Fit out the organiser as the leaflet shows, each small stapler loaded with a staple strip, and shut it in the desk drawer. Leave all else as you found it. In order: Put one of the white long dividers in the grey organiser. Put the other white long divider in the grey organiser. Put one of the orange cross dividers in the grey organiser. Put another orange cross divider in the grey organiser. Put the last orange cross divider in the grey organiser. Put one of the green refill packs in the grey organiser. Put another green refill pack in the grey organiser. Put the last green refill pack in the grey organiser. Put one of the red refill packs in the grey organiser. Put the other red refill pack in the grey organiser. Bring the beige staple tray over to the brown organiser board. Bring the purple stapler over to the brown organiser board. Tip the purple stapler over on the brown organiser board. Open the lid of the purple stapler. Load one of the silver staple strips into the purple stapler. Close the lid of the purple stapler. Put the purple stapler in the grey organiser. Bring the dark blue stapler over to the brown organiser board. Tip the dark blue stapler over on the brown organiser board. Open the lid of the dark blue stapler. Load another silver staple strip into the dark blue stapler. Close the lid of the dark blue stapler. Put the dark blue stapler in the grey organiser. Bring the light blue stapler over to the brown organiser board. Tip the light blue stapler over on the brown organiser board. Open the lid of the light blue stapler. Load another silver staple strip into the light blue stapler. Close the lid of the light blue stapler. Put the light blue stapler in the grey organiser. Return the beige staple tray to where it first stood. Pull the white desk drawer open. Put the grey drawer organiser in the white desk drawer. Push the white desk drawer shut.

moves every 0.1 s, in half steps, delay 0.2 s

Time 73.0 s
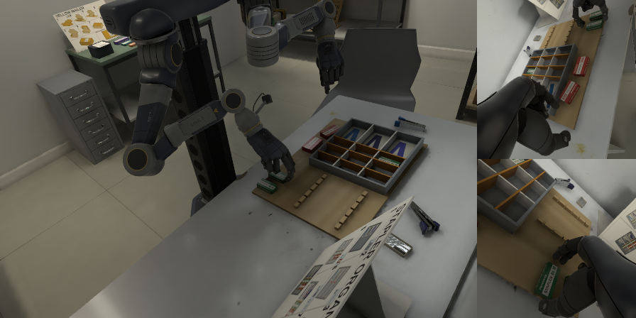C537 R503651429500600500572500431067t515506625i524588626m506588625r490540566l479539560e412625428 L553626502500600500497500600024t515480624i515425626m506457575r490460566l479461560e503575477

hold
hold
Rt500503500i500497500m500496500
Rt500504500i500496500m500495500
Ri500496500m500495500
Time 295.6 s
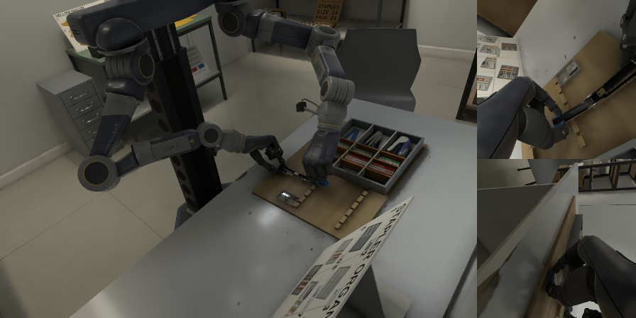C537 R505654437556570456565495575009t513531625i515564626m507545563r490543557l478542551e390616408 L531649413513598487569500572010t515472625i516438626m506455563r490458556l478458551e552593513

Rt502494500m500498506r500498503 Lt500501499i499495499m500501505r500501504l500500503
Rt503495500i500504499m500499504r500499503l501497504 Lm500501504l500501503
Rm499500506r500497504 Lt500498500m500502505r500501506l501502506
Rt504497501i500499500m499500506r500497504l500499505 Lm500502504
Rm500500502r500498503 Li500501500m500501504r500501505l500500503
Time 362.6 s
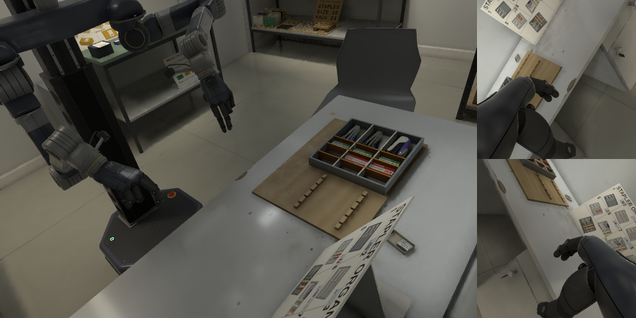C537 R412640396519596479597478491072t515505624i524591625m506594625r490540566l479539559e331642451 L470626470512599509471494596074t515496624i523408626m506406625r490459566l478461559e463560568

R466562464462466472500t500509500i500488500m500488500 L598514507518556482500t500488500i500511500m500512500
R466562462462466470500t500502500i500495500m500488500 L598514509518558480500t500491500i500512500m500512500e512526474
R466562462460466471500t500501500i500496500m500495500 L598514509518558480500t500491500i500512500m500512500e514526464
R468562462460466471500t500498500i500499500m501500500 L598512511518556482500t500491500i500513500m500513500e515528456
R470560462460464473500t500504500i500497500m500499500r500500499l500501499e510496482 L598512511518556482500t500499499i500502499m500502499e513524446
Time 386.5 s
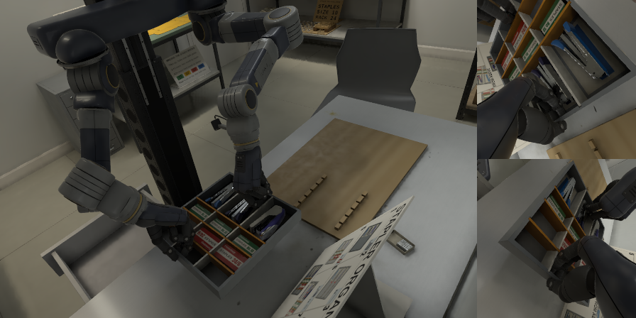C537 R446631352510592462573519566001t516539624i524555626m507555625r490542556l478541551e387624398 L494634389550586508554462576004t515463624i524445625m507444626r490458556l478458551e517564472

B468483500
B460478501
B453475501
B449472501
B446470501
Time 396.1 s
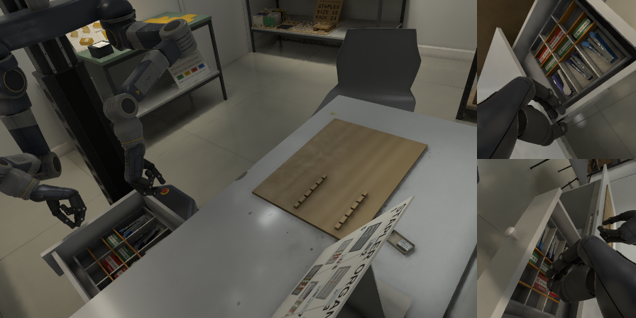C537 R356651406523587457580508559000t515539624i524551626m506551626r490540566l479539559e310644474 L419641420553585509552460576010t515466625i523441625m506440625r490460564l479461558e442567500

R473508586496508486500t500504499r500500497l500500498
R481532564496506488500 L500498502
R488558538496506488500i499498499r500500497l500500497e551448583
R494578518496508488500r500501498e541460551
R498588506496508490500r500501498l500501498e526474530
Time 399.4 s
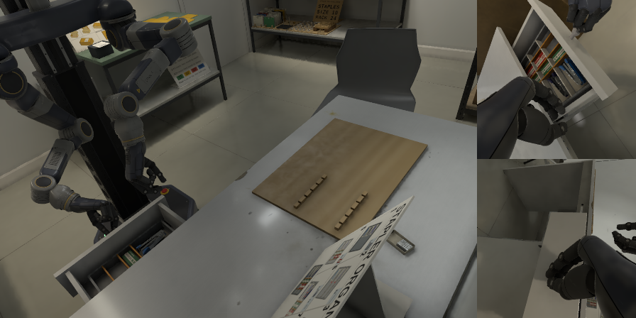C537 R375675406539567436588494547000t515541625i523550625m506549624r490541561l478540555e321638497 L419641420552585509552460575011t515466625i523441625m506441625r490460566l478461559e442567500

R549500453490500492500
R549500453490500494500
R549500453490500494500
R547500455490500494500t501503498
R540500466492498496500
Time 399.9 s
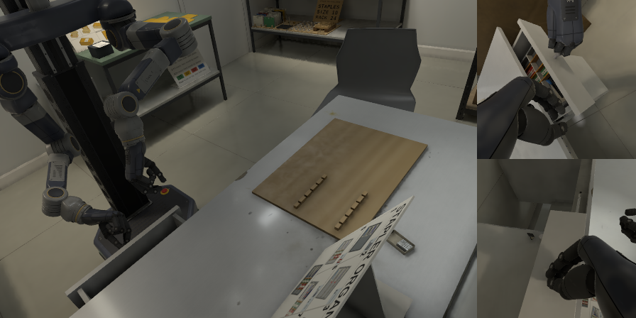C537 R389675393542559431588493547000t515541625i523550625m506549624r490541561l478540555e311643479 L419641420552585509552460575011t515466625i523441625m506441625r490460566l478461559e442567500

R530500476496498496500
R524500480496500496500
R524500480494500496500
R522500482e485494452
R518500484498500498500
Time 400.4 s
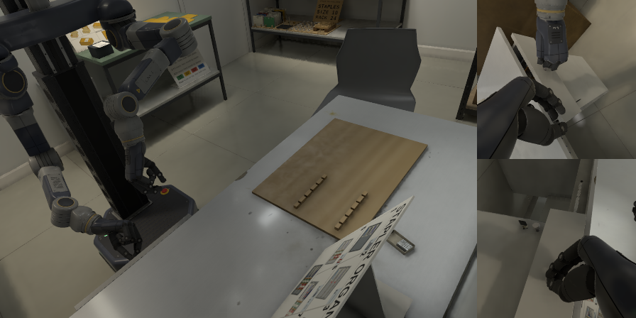C537 R398675384544553428588492548000t515540624i523550625m506547624r490541561l478540555e305643465 L419641420553585509552460575011t515466625i523441625m506441625r490460566l478461559e442567500

R514500486498500498500m500502501
R516500486496500498500
R518500484496500498500t500504499
R518500484m500501501
R514500488498500498500
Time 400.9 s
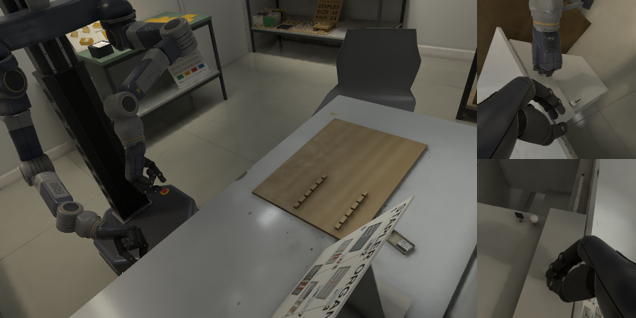C537 R403675379545550426587492548000t515540624i523550625m506548624r490541561l478540555e304642455 L419641420553585509552460575011t515466625i523441625m506441625r490460566l478461559e442567500

R510498492t500505499
R506498496498500500500
hold
R500498500t500504499
hold
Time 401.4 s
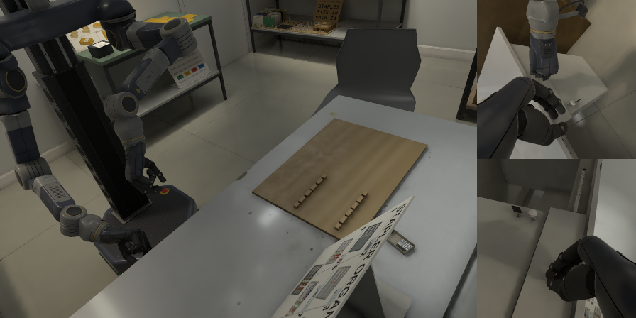C537 R406675377545548425587492548000t515540624i523550625m506548624r490541561l478540555e304641452 L419641420553585509552460575011t515466625i523441625m506441625r490460566l478461559e442567500

hold
R502498500
R502498498
R504498498
R504498498
R504498498
R504498498
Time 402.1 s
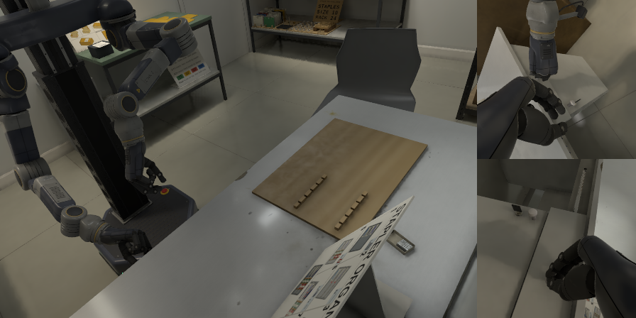C537 R407675376545548425587492548000t515540624i523550625m506548624r490541561l478540555e304641451 L419641420553585509552460575011t515466625i523441625m506441625r490460566l478461559e442567500

R502498498
R502498498
R504498498
R504498496
R504498496
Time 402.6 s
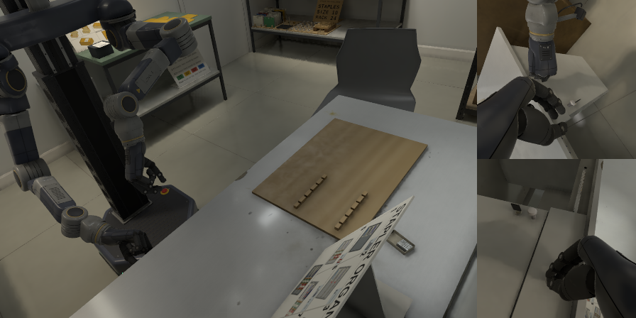C537 R407675375545548425587492548000t515540624i523550625m506548624r490541561l478540555e305640449 L419641420553585509552460575011t515466625i523441625m506441625r490460566l478461559e442567500

hold
R504498498
R504498498
R504498498
R504498496m500502501
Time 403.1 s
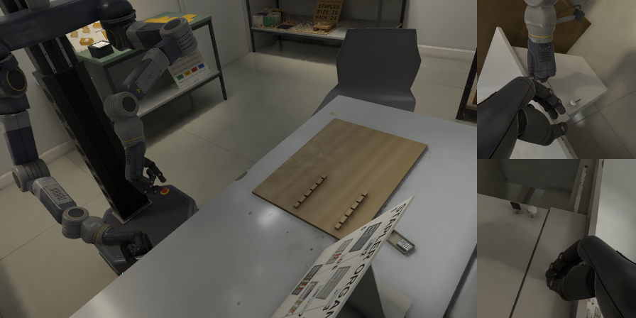C537 R408675375545548425587492548000t515540624i523550625m506547624r490541561l478540555e305640448 L419641420553585509552460575011t515466625i523441625m506441625r490460566l478461559e442567500

hold
R504498494
L500500502
R498498500t501504498
hold
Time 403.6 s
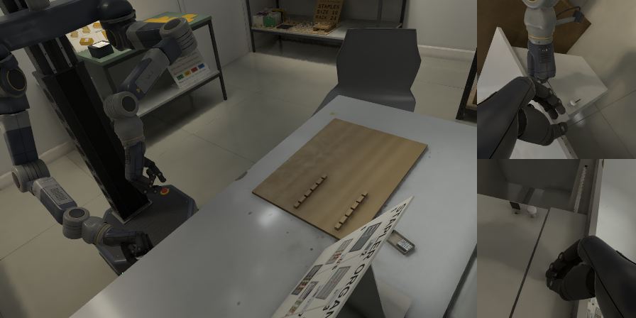C537 R409675375545549425587492548000t515540624i523550625m506546622r490541561l478540555e305640447 L419641420553585509552460575011t515466625i523441625m506441625r490460566l478461559e442567500

hold
Rt500503499
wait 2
R490498508
R480498516m500503502
R468500532500498500500t500499499i500503500m500505501r500500501l500499501
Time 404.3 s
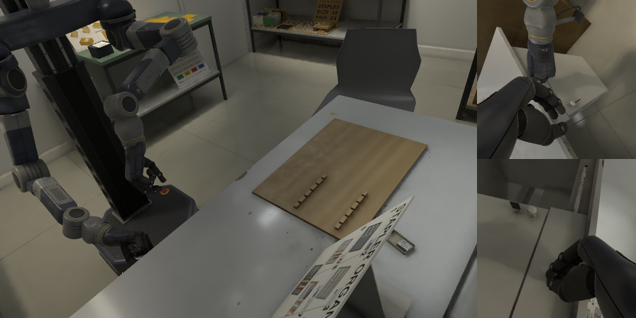C537 R408675375545548425587492548000t516540624i523550625m506548623r490541561l478540555e305640449 L419641420553585509552460575011t515466625i523441625m506441625r490460566l478461559e442567500

R455500547t500491500i502511501m500513501r500499503l500500502
R443498555t500486501i501515501m500517501r500499505l500500503
R439496559i500514500r500499503l500500502 L500498502
R447498553r500500502l500500502
R459500541
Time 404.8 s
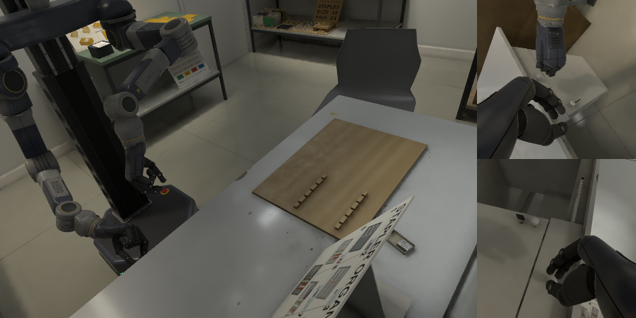C537 R397675385546548425587492549018t515530624i524562626m506564625r490540565l478540558e309643475 L419641420553585509552460575011t515466625i523441625m506441625r490460566l478461559e442567500

R476500522i500501500l501499501
R492500508
hold
hold
L486492516t500503499i500497500m500496500
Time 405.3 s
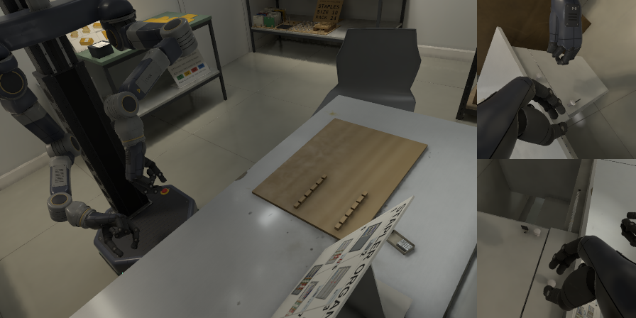C537 R389675392546548425587492549026t516526624i524568625m506567626r490540566l479539559e314642486 L419641420552585509552460575011t515466625i523441625m506441625r490460566l478461559e442567500

R498498502 L472486530t500508499i500492500m500492500
L466482534t500507500
L466482532
L466484532e500482502
L470486530e500482502
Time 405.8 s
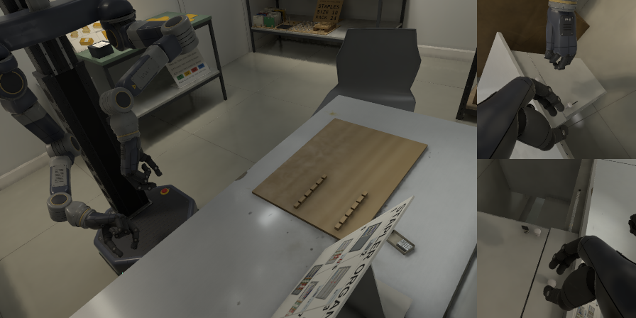C537 R389675392546548425587492549026t516526624i524568625m506567626r490540566l479539559e314642486 L413638426553585509552460575025t515473624i523433625m506433625r490460566l478461559e443564502

L482492518
L494496508
hold
hold
hold
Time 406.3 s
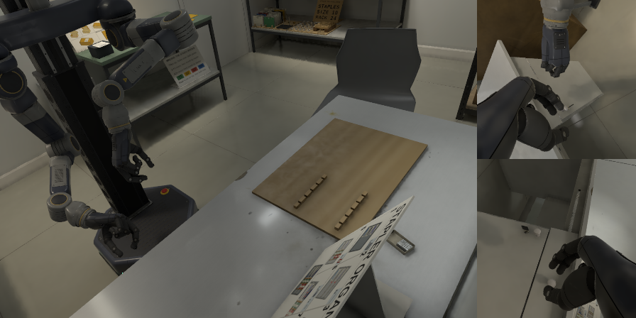C537 R389675392546548425587492549026t516526624i524568625m506567626r490540566l479539559e314642486 L408636431553585509552460575026t515474625i523433625m506433625r490460566l478461559e443562502

hold
hold
hold
hold
hold
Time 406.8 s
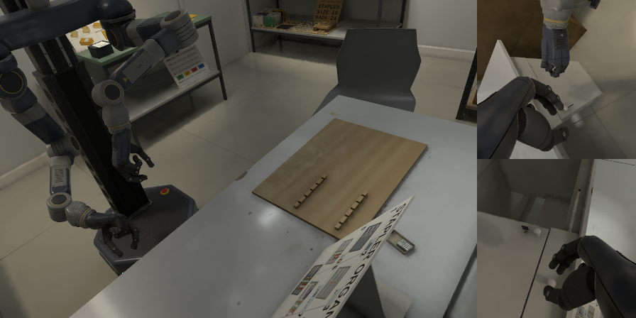C537 R389675392546548425587492549026t516526624i524568625m506567626r490540566l479539559e314642486 L408636431552585509552460575026t515474625i523433625m506433625r490460566l478461559e443562502

hold
hold
hold
hold
hold
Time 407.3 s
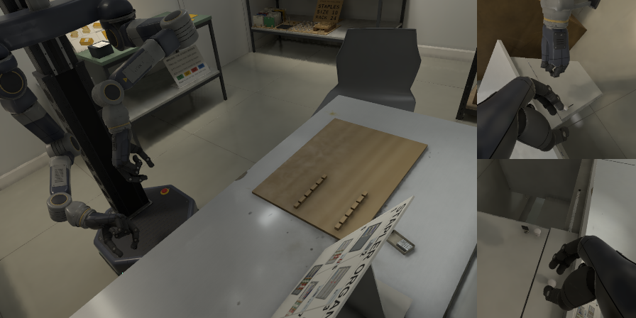C537 R389675392546548425587492549026t516526624i524568625m506567626r490540566l479539559e314642486 L408636431552585509552460575026t515474625i523433625m506433625r490460566l478461559e443562502

done
